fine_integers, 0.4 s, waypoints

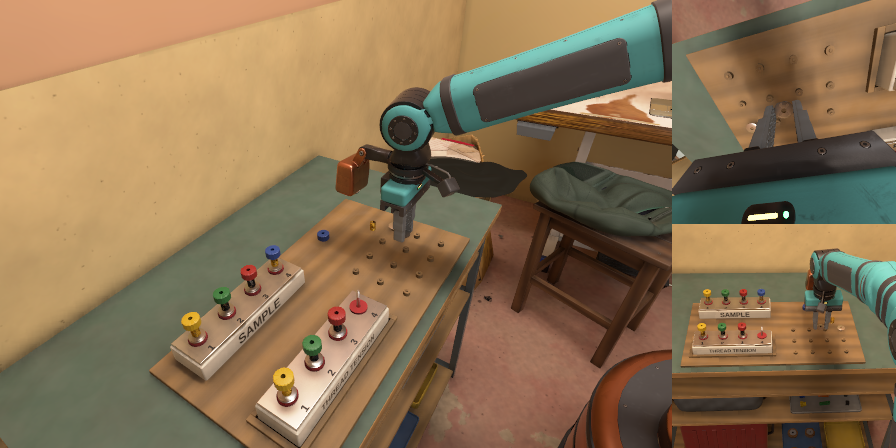R 726 -93 805, 0 -1 -100, 28 96 -1, 25. Camera 646 530 1279, 27 -76 -59, -95 -30 -4
72600,-9252,80513,4444,31075,-144,2470

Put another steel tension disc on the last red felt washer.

76506,8199,83867,4464,31091,29,0
